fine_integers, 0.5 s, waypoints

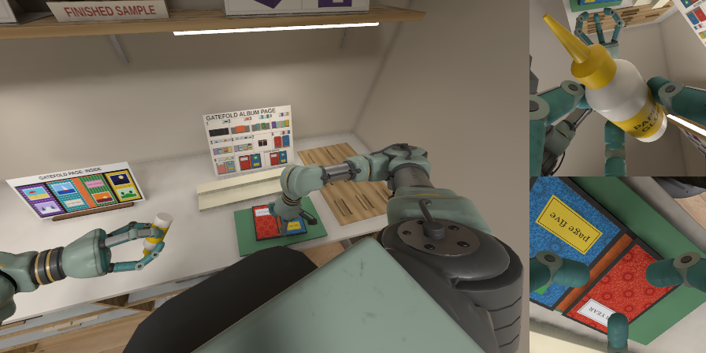R 328 -241 81, 2 10 -99, 14 99 10, 48, tips 0 -32 133, 28 16 133, -28 16 132. L 365 106 274, 3 -93 -36, 95 14 -27, 35, tips 0 34 146, 18 -11 144, -17 -13 144. Base. Head -29 49. Camera 94 -38 686, 58 -32 -75, -48 -88 0
32795,-24063,8064,2133,31163,1627,4818,0,-3187,13299,2797,1585,13268,-2787,1624,13235,36486,10628,27426,12466,17333,-11634,3465,0,3375,14575,1826,-1068,14433,-1681,-1270,14415,0,0,0,-4981,8502

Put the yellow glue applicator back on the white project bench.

32777,-24070,8062,2133,31164,1622,4835,0,-3169,13297,2863,1631,13263,-2792,1636,13227,37347,10630,26181,6303,22901,-15252,1970,0,444,13317,1402,527,13878,-1036,796,13580,2,2,-1,-4978,8502
